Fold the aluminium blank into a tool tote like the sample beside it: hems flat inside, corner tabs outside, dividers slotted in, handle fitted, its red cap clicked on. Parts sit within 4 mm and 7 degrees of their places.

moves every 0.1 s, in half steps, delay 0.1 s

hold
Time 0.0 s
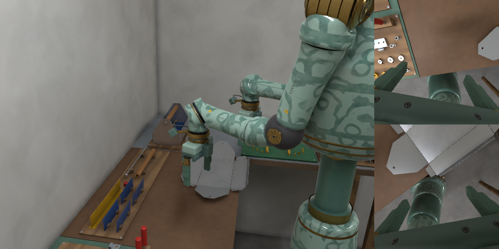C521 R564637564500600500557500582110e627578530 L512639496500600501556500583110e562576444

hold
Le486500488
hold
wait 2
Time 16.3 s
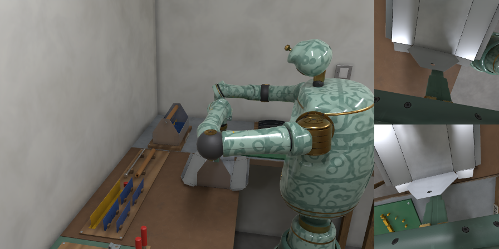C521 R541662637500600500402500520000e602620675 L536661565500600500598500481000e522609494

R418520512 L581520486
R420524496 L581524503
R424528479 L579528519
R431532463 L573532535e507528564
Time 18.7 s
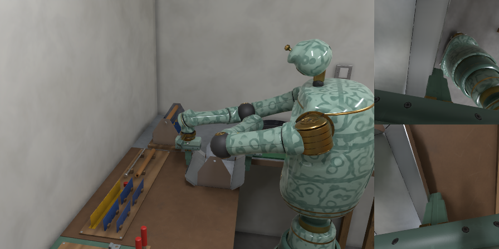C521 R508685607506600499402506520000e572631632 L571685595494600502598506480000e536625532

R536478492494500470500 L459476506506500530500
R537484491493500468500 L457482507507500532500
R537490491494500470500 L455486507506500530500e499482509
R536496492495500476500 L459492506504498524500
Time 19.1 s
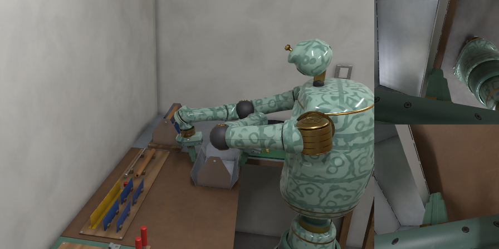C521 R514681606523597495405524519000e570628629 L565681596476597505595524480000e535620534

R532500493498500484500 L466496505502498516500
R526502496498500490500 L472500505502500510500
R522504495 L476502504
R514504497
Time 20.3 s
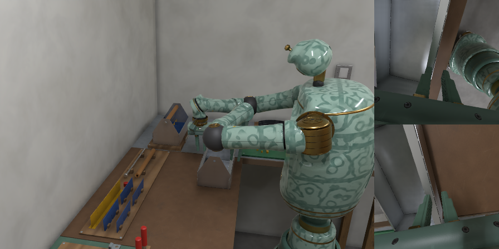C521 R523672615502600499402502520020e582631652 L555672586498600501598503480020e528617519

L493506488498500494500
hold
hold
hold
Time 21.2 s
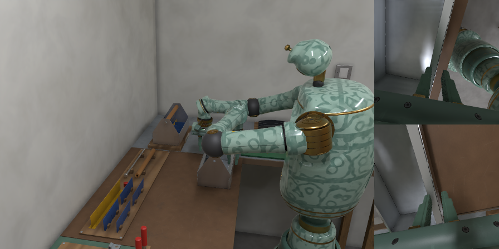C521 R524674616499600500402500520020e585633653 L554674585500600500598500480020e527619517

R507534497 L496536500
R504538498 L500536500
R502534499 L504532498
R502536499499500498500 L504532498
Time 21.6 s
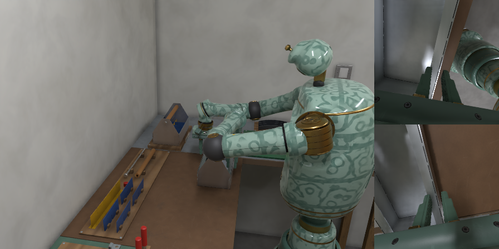C521 R524678616499600500402499520020e586636652 L553678585499600501598501480020e528622517

R498530501 L502528499
R498520501500500500479 L504516500499500498479
R500502500
L506500498
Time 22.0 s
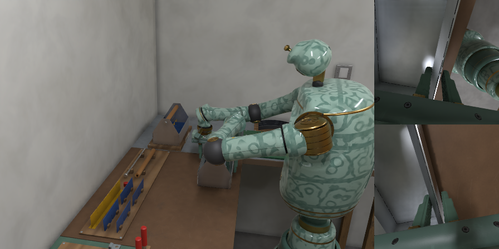C521 R524683616500600499402500520020e587639651 L553683585500600500598500480020e529626517

R498498501
hold
hold
hold
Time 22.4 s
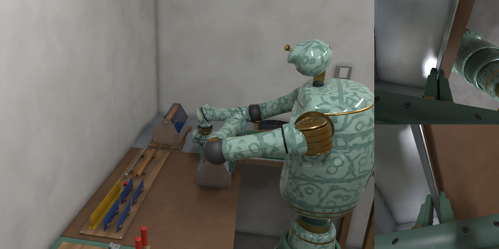C521 R524683616500600499402500520011e587639651 L554683585500600500598500480001e529626517

hold
hold
L498498501
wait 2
R502498499500500500523 L500498500500500500523
R501500502500502500537 L502500499500502500537
R495502515504514500500 L506502489496514502500
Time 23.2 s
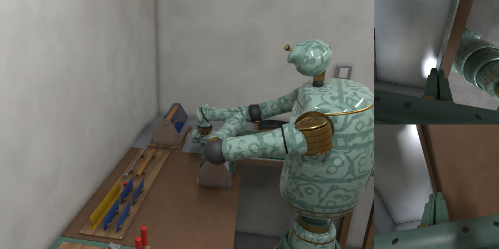C521 R524683617500600499402500520001e587639651 L554683585500600500598500480005e529626517

R492502529508528499540 L511504474492528501507
R497502545510536498540 L503502460490536502500
R505502554511538495539 L496500448491538504504
R511498554511538495500 L491500445490538506500
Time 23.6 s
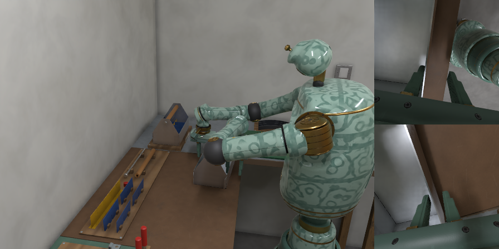C521 R523684622501600504407500536040e586637652 L555684580499600496593500464044e528625516

R514498550511538495500 L489500446490538506500e494500470
R514498544509538494500 L488498455490538506500
R513498538509538494500 L489498461490538506500
R514500529510538492500 L488500470490538508500
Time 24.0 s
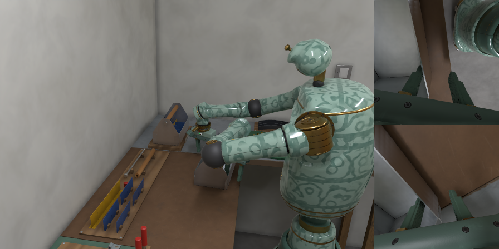C521 R526684634508599510422500563048e588633657 L553684569491599490578500437048e527624508

R513500521510538492500 L489500479492538507500
R513498512508538493500 L488500486492538507500
R514498507505538491500 L487500490493536509500
R514498507505540491500 L487500495494538511500e502506499
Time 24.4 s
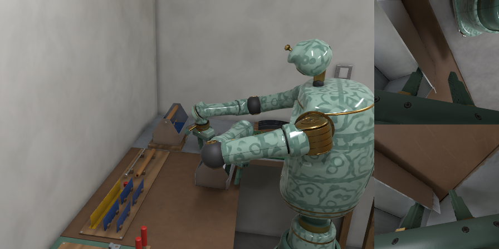C521 R528684637517598512442500581048e586629657 L550684565483598488558500418047e526624507

R513498505505536491500 L490498496493536509500e501510497
R508498503504522494500 L494498496496522506500e501506497
L497500497499508503500
R502500499
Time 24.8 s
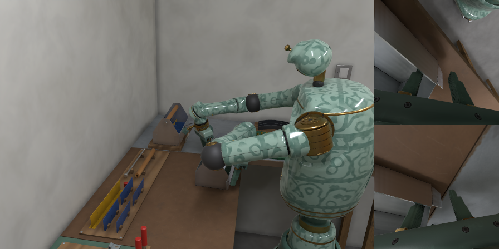C521 R530684638524596511460500592048e585628657 L548684564475596489540500408047e527625507

L502500499
R504500498500502500497 L500500500500502500500
R513500495500512500500 L486500493500512500500
R522500491500524500493 L472502485500524500490
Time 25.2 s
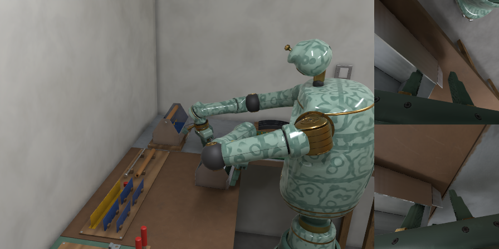C521 R531684638525596511461500592045e585627657 L548684564475596489539500408047e527625506

R521498487498532501500e512502513 L475500491500532500500
R514498488500534500489 L484500504501534502483
R513500488500536500500 L491500510501536502500
R510500487500536500490 L492500512500536500490
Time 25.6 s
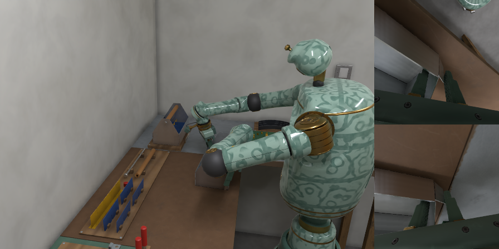C521 R534684636526596505480500598028e587627660 L543684562473596494520500402027e527628500

R508500488498538501489 L493500509500538500500
R505500491498538501491 L494498507500538500492
R504498494500538500500 L500498504500538500500e509522479
R503498497499536498495 L499498503501536502490
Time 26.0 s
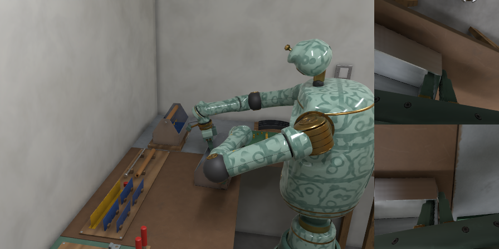C521 R536684635526596498507500600010e589626662 L542684564473596502493500400010e528632497

R501498497500526500491 L501500502501526502500
R504500498500512500500 L498498501500512500500
R504500498
R502500499500498500520 L497498499500498500521
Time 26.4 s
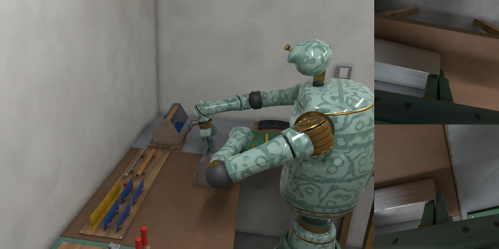C521 R536684634526596492527501596002e590626663 L542684565474596508473500404001e530635493

hold
hold
hold
R503494501503500501506 L500496500497500499506
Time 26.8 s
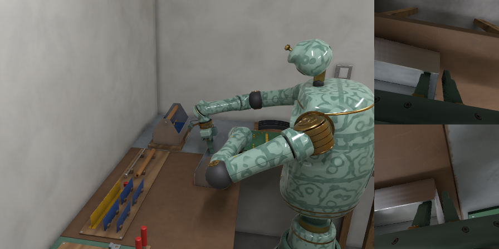C521 R536684634526596492527501596022e590626663 L541684565474596508473501404022e530635493

R507472501508508510500 L495474498492508490500
R514450503513516521504 L488450496488516481504
R529448501515522526500 L474448500485522474500
R543462493515524526506 L460460508484524472505
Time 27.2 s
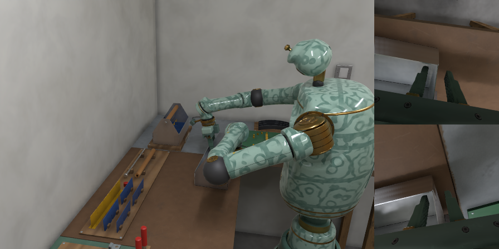C521 R537679635519598496532498595032e593623667 L540679564480598504468498405032e527630493

R557478487517522526500e553492539 L444476512482524473500
R566488486517522526508e556498536 L436486513483522474508
R568496487515522526500 L435496511483522474500
R565502489514524524500 L437502510485522474500
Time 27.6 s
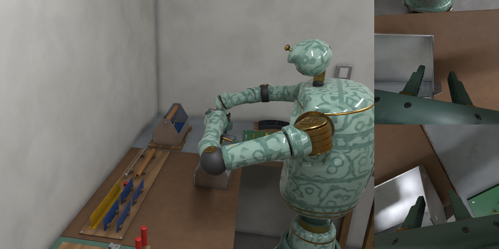C521 R548673633499600507547494588046e604620675 L529673566500600494452494413045e525624498

R555512491516524524500 L447512507486522476500
R543520493517522526500 L457520507484524476500
R527530493517522526500 L474532506484524476500
R517538493515524526503 L487538505483524474503
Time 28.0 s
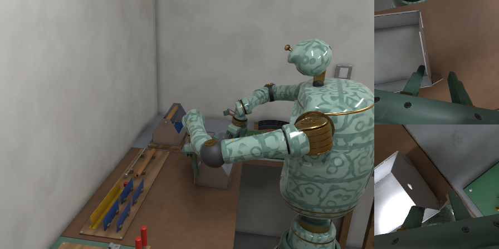C521 R559675631483597520562495578046e611621679 L518675568517597481437496422045e526623508

R507538495515524526500 L494540502484522476500
R503532497514520524500 L497536499485522478500
R501518497509512516500 L501522497490514487500
hold
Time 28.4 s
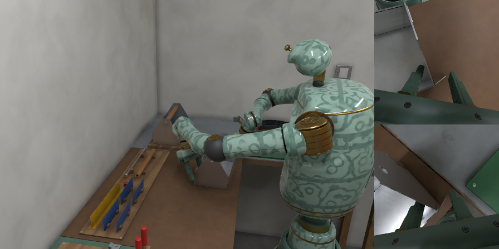C521 R561683630470589535575500566049e609628675 L516684569531589465424501435048e532625524

hold
hold
hold
hold
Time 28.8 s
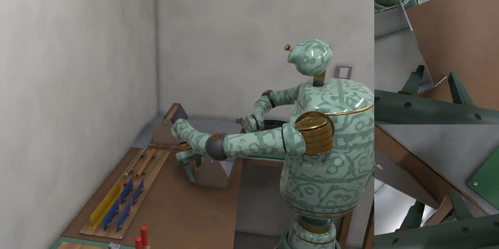C521 R561684630469588535576501565049e609628675 L516684569531588464423501436048e532625524

R500500500502498499497 L503498501500496500497
R499500498502492499489 L507498501500490500500
R494500496500482500500 L512498502500480500493
R489498494500472500490 L514498503500472500481
R484498493500464500489 L517498506500466500500
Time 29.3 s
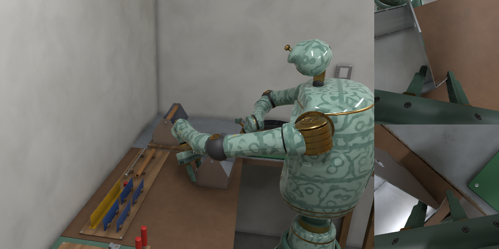C521 R561684630467588534572500569039e610628676 L517684569533588466428500430039e531625523

R488498496500462500490 L515498505500464500490
R491498495500462500489 L513498505500462500500
R494500496500462500490 L510498504500462500492
R494500496500462500500 L508498503499462498500
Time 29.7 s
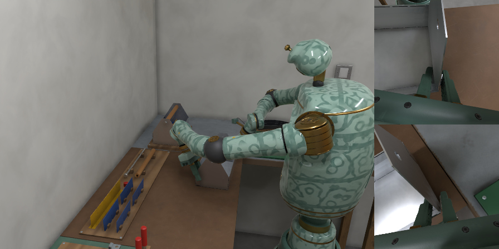C521 R558684629459588524551500586018e615628678 L520684570540588476448500414017e530625519

R497500497498464501495 L506498504501464497495
R499500498498476501491 L503500503502474499490
R499500498500488500500 L505500502500486500500
hold
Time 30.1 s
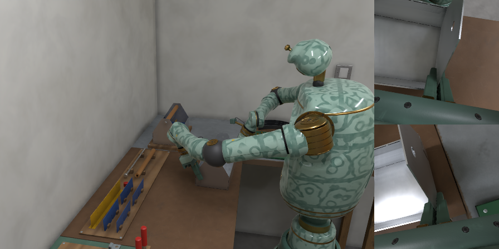C521 R558684628455588513529501596002e622625681 L520684570545588487471501404002e528626514

L504500500
hold
hold
R483496505500500500500 L492496501500500500500
R467492509500496500500 L477492503500496500500
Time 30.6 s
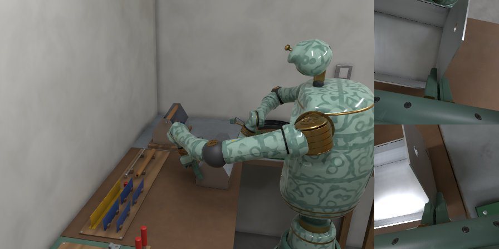C521 R558684628454588512526501596002e622625681 L520684570545588488474500403001e528626513

R453492513500494500500 L467492505500494500500
R449496512500496500500 L463496504500494500500
R453500511501496502500 L465500504500496500500
R459502510 L471502503500496500500
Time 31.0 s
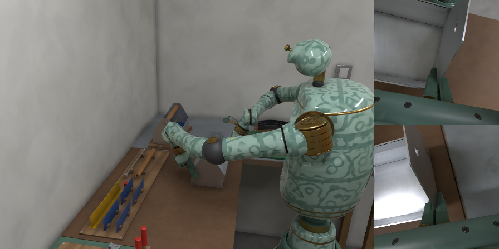C521 R549683630454588509522501598001e619624681 L514683571546588490478500402001e529625517

R477504507501500502500 L484504502
R490504502501500502523 L494502502500500500523
R500502500 L500502500
hold
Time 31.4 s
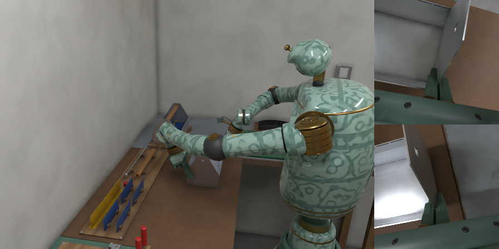C521 R543684632454588508519501598003e617624680 L510684572546588491481500402001e530624521

hold
R502494499501502497500 L499492498501500502500
R504460500498502484500 L496458500504500516500
R508420499494500470500 L494420500506500530500
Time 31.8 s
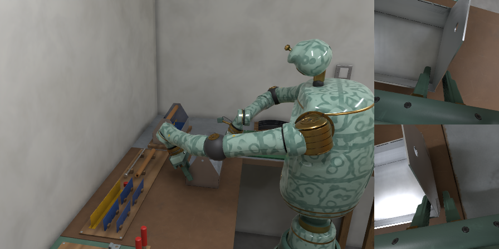C521 R544683632455589509520500598024e615623680 L510683572545589491481500402024e529623518

R510394498493500462500 L494396500507500538500
R513390499494498464514 L494392500506498536500
R517394510495484478500 L494410502504484524500
R528408525495470493500 L498434501498470512500
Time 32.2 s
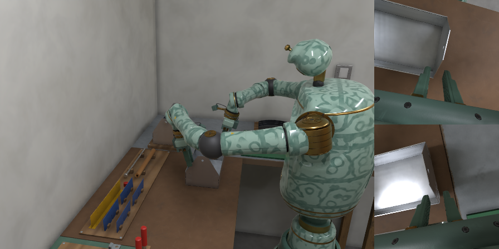C521 R545665632475597505520500598039e610612680 L508665572523597496481500402024e524614508

R545432551494462502500 L498448494497462503500
R560456568495460504500 L494452490497462503500
R567472579496462506500 L488456481497462503500
R563476574496464506500 L488462475497464503500
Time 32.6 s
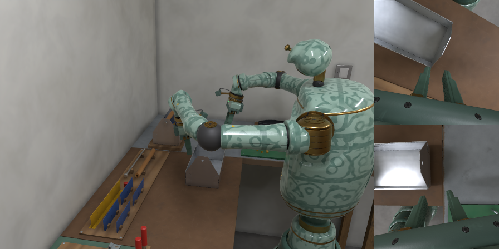C521 R553650641476597496496503600038e625605686 L507653571518598499505498400024e523605504

R541484548497476503500 L490476480499476503500
R516494517
hold
hold
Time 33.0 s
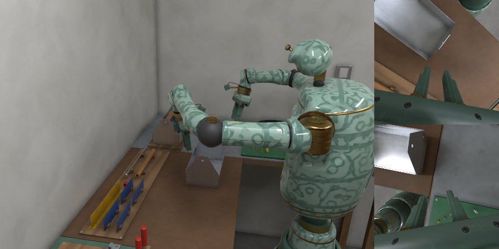C521 R562647651474596489478505597038e641604687 L505648568515599501522498403024e522601500

L502498499
B502500500
B506501499
B510501499
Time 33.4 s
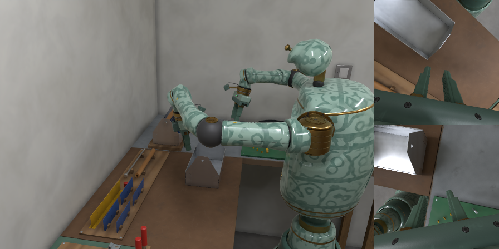C521 R562647651474596490479505598038e641604687 L505648568516599501522498402024e522601500

B514501499
B518502498
B522502497
B524502497
